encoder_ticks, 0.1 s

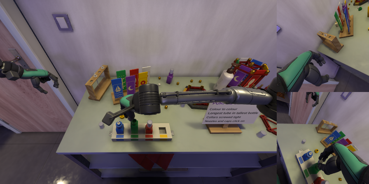R joints 82 33 -91 126 44 -74 67, 376 39 963, 0 -1 -100, 86 51 -1, 8, tips 15 33 124, 24 56 125, 7 57 125, -10 42 56, -22 42 51. L joints 39 63 -21 75 85 -68 -37, 543 459 967, 1 0 -100, -86 50 -1, 38, tips 15 -20 125, 23 -74 125, 6 -73 125, -10 -40 66, -21 -39 60. Torso joints 302. Base. Head 0 40. Camera 115 0 1361, 71 0 -70, 0 -100 0
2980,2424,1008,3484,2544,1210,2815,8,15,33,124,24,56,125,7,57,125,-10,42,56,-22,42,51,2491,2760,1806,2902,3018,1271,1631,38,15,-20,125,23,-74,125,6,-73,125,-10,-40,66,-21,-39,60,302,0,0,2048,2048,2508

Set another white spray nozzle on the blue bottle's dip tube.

2966,2309,1013,3425,2504,1110,2930,0,15,41,122,23,52,124,6,54,124,-11,43,56,-22,42,51,2490,2760,1806,2903,3018,1272,1631,38,15,-21,125,23,-74,125,6,-73,126,-10,-40,66,-21,-39,60,302,0,0,2048,2047,2508
